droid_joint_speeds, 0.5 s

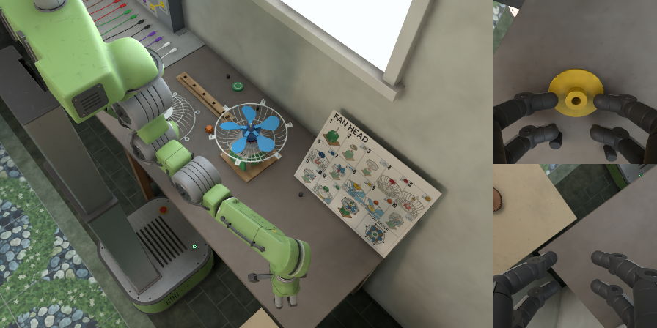R joints 85 -1 77 28 133 131 -8, 121 -670 208, 0 1 -100, 56 83 1, 36, tips 19 -26 147, 18 26 146, -18 26 147, -18 -26 147. L joints -72 -41 65 58 23 -89 -41, 193 -105 7, 9 -10 -99, 76 64 0, 33, tips 18 25 131, 18 -24 131, -18 -24 131, -18 24 131. Torso joints 833. Base. Camera -165 -854 1350, 35 40 -84, 75 -66 0

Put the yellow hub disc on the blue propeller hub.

[0.00, 0.00, 0.00, 0.00, 0.00, 0.00, 0.00, 0.72, 0.000, 0.000, 0.000, 0.000, 0.000, 0.000, 0.000, 0.000, 0.000, 0.000, 0.000, 0.000, 0.00, 0.01, 0.00, -0.01, 0.00, 0.00, 0.00, 0.87, 0.000, -0.013, -0.001, 0.000, 0.016, 0.000, 0.000, 0.013, -0.001, 0.000, -0.015, -0.001, 0.000, 0.000, 0.000, 0.000]
